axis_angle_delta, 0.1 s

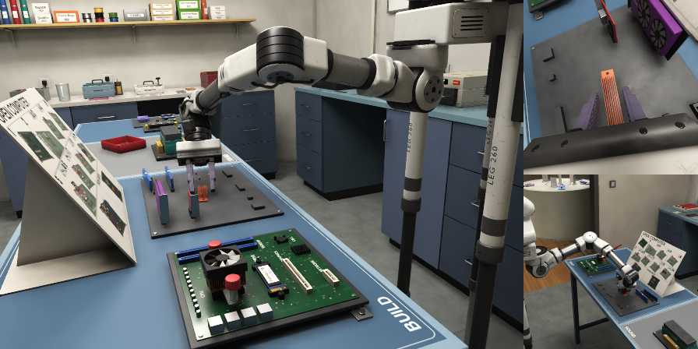R 747 -90 18, 5 64 -77, 100 -8 0, 39. Base. Camera 805 848 335, -21 -93 -30, -97 23 -5

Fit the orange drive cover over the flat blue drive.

position: 0.0 0.0 0.0; rotation: 0.32 0.94 0.05 0.1; gripper: 0.0
